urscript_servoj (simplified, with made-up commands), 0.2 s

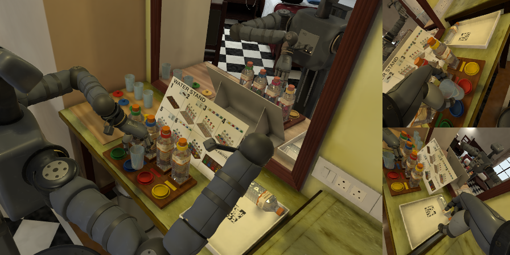R joints 97 87 -63 87 109 -92 -28, 442 -501 312, 0 0 -100, 82 57 0, 24, tips 15 20 124, 15 74 126, 6 44 74, -10 40 66, -22 39 60. L joints 83 12 -80 120 54 -88 68, 400 -97 148, 0 1 -100, -81 59 1, 44, tips 15 -16 124, 24 -76 126, 6 -75 125, -10 -43 56, -22 -42 51. Torso joints 642. Base. Camera -126 -820 966, 59 53 -62, 71 -70 7
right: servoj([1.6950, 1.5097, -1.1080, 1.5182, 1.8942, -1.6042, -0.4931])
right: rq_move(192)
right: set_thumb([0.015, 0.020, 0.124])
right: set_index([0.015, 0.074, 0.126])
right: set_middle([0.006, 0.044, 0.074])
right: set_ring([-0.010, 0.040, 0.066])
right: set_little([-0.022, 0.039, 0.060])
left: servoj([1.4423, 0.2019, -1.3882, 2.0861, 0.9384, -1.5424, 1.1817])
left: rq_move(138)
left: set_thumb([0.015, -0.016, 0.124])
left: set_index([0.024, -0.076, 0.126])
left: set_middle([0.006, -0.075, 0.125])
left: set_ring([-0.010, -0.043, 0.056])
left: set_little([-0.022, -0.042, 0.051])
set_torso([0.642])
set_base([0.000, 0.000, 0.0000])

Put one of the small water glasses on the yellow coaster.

right: servoj([1.6955, 1.5095, -1.1076, 1.5172, 1.8952, -1.6049, -0.4932])
right: set_index([0.015, 0.073, 0.125])
right: set_little([-0.021, 0.039, 0.060])
left: servoj([1.4420, 0.0609, -1.4303, 1.9393, 0.9020, -1.4958, 1.1795])
left: rq_move(177)
left: set_thumb([0.016, -0.035, 0.121])
left: set_index([0.023, -0.067, 0.124])
left: set_middle([0.006, -0.067, 0.123])
set_base([0.000, 0.000, 0.0003])
